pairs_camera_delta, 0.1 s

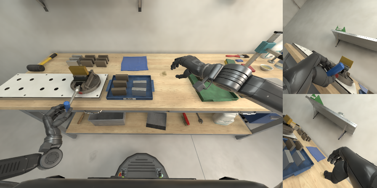R 175 -114 481, -25 13 96, -42 -91 1, 31, tips 15 24 124, 21 70 125, 5 69 125, -13 70 122, -27 72 109. L -390 72 490, 31 -66 68, 83 54 14, 20, tips 16 -29 125, 21 -63 126, 4 -64 126, -13 -63 122, -28 -62 110. Camera 464, 0 -65 -76

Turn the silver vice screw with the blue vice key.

R: position x=+0 y=+0 z=+0 rotation rx=-0.1 ry=+0.0 rz=+0.0 thumb thumb_x=+0 thumb_y=+0 thumb_z=+0 index index_x=+0 index_y=+0 index_z=+0 middle middle_x=+0 middle_y=+0 middle_z=+0 ring ring_x=+0 ring_y=+0 ring_z=+0 little little_x=+0 little_y=+1 little_z=+0 | L: position x=+1 y=-1 z=+0 rotation rx=-0.8 ry=-3.2 rz=+2.4 grip=-18 thumb thumb_x=+2 thumb_y=-25 thumb_z=-11 index index_x=+0 index_y=+11 index_z=-5 middle middle_x=+0 middle_y=+3 middle_z=-3 ring ring_x=+1 ring_y=+3 ring_z=-1 little little_x=+0 little_y=-2 little_z=+0
